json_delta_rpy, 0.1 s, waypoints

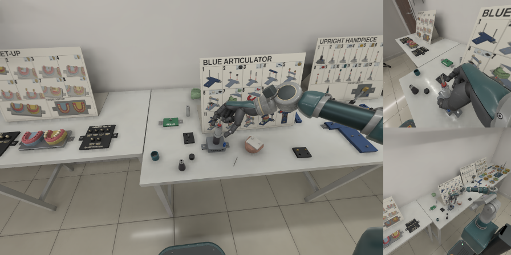R 472 -145 115, -35 59 -73, 86 51 1, 32, tips 15 13 125, 15 77 125, 6 43 74, -10 40 66, -22 39 59. Base. Head -6 49. Camera 130 -12 521, 65 -6 -75, -10 -100 0

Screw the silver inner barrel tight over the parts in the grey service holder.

{"arm": {"position": {"x": -1.8, "y": 2.2, "z": -24.0}, "rotation": {"roll": -0.2, "pitch": 0.0, "yaw": -0.4}, "grip": 0.20, "thumb": {"thumb_x": 0.0, "thumb_y": 7.9, "thumb_z": 0.0}, "index": {"index_x": 0.0, "index_y": -7.3, "index_z": 0.0}, "middle": {"middle_x": 0.0, "middle_y": 0.0, "middle_z": -0.1}, "ring": {"ring_x": -0.1, "ring_y": 0.0, "ring_z": -0.2}, "little": {"little_x": 0.2, "little_y": 0.0, "little_z": 0.1}}, "base": {"forward": 0.1, "left": 0.2, "turn_left": 0.0}, "head": {"pan": 0.8, "tilt": 0.1}}
